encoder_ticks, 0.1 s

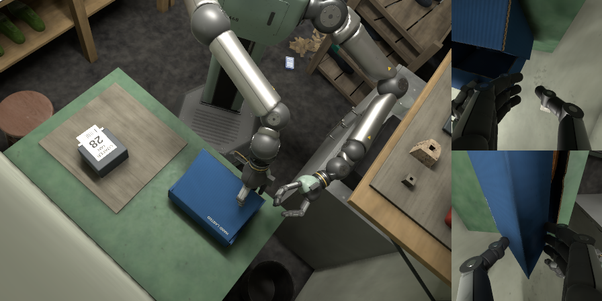R joints 114 -18 -127 54 -55 29 17, 666 138 185, 28 9 -95, -87 45 -21, 59, tips 0 -39 145, 23 36 146, 0 37 146, -23 37 147. L joints 33 67 -52 98 -6 16 -19, 663 259 142, 71 -67 -20, 66 74 -13, 23, tips 0 23 145, 23 -15 146, 0 -17 146, -23 -16 146. Torso joints 697. Base. Camera 1019 -38 1197, -43 7 -90, -21 96 17
3345,1842,605,2664,1427,2374,2244,59,0,-39,145,23,36,146,0,37,146,-23,37,147,2425,2806,1458,3162,1980,2225,1833,23,0,23,145,23,-15,146,0,-17,146,-23,-16,146,697,0,0,2048

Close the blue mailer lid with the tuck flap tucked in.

3331,1835,643,2753,1387,2193,2284,57,0,-38,145,23,33,146,0,37,146,-23,36,147,2429,2806,1459,3152,1974,2234,1835,21,0,20,145,23,-17,146,0,-17,146,-23,-17,146,697,0,0,2048
